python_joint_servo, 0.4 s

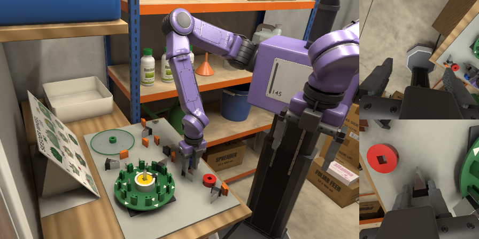R joints 124 35 17 125 -83 -39 15, 369 -241 65, 0 -1 -100, 93 -38 0, 34. L joints 156 -2 18 83 20 -88 44, 525 124 422, 0 0 -100, 0 -100 0, 94. Torso joints 828. Base. Camera 1067 184 770, -70 -49 -52, -61 79 7
right.servo_j([2.157, 0.608, 0.297, 2.177, -1.447, -0.679, 0.267])
right.gripper.move(0.034)
left.servo_j([2.728, -0.037, 0.308, 1.452, 0.354, -1.528, 0.770])
left.gripper.move(0.094)
torso.move(0.828)
base.move(0.000, 0.000, 0.000)

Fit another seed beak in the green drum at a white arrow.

right.servo_j([2.086, 0.588, 0.294, 2.135, -1.516, -0.639, 0.316])
